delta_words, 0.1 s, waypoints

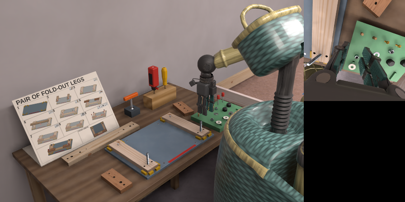R 218 777 1394, -1 100 0, 73 0 69, 37. Camera 862, -2 46 89, 100 5 0

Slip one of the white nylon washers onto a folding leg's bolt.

R right 81 down 4 near 1 tipaway 0
